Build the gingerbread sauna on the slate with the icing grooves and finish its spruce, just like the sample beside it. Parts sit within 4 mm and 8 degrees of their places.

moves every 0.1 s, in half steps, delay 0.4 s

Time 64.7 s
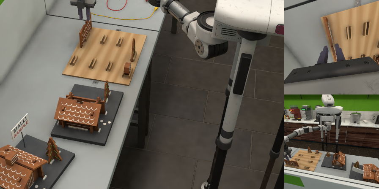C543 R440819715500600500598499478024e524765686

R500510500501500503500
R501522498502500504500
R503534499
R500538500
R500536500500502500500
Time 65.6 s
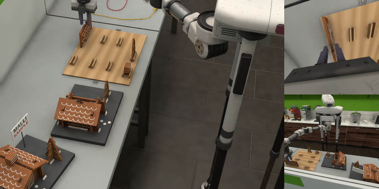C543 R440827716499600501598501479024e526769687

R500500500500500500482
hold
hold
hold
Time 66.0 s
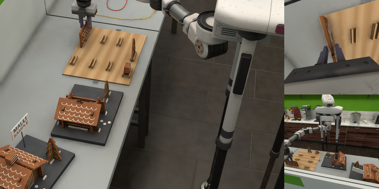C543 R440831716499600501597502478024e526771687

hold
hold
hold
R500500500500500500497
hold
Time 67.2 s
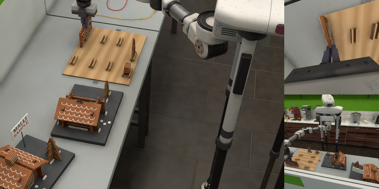C543 R440831716499600501597502478006e526771687

R502466497501498498500
R506448477503492495500
R508442452506484492500
R511454430509476487500
R514472418509472482500
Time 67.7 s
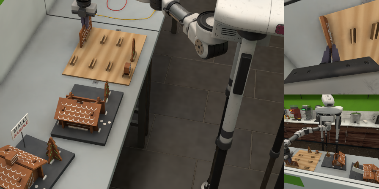C543 R440830716499600501597502478006e526770687

R514482411511470481500
R514484411511468481500
R514484411512468482500
R514484411512470482500
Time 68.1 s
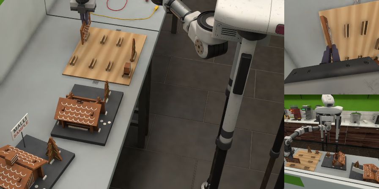C543 R441819707504600506599497488006e527764687

R514484411511470481500e473464472
R511484411511470481500e468456464
R511482411511470483500e467462463
R511482411511470483500
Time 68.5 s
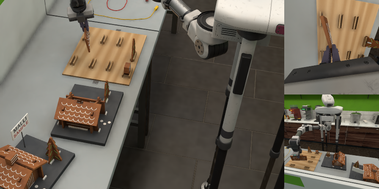C543 R443816688515597516598483510006e524758685

R513482412511470481500
R511482411511470481500
R510484413512470482500e461462440
R510482413512468482500e461460436
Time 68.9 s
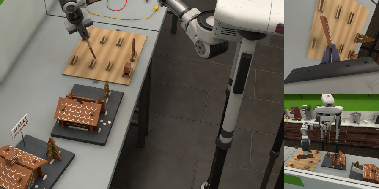C543 R446812668523593529590468530006e518750678

R510480413512468482500
R509482410509470482500
R508484412511470483500
R508482412512470482500e467474420
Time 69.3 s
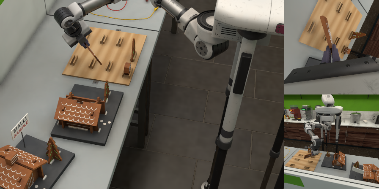C543 R448809647528585544574452547006e507743665

R508482412512470482500e468472414
R509482410512470482500e472480416
R508488409512470482500e475484408
R506494405511470483500e478482399
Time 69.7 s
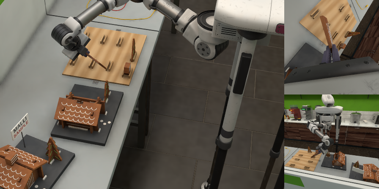C543 R450805628527578557555439557006e499740650

R503510401509472482500e480492393
R502524403510474485500e481508396
R500540418507482490500e480528415
R496548437503488495500e482536437
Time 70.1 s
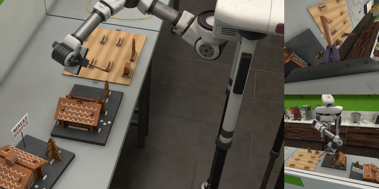C543 R451802611524569568535429561006e494737636

R496540463
R496526481500498500500
R498514492
R501508496
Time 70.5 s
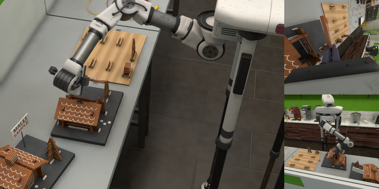C543 R451806591518562576516422560006e490738615

hold
hold
hold
R500502500
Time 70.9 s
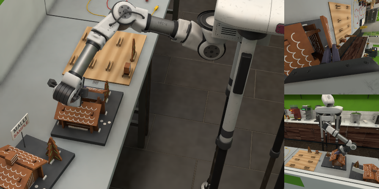C543 R450813586516562577513421560006e487744610

R499506497
R501510496
R501510496
R501510496502498501500
R501508496
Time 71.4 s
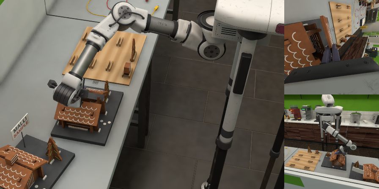C543 R450814585517562577514421560006e487744609

R499508494
R499508494
R499510494
R499508494
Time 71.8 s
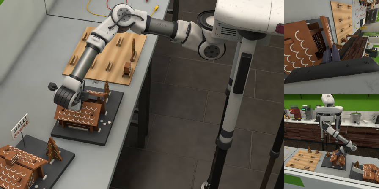C543 R450816584516561577513421560006e487745609

R501506496
R501506496
R499508494
R498508496
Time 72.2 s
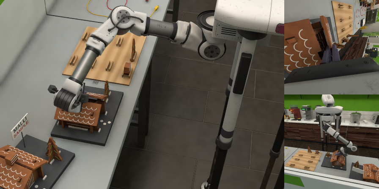C543 R450818583516561577513421560006e486747607

hold
R500500500
hold
hold
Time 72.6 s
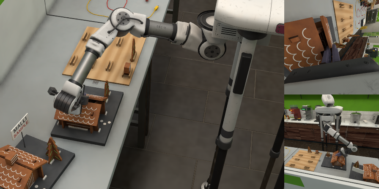C543 R450819582516561577513421560006e486748606

R500500500500500500510
R500500500500500500506
hold
hold
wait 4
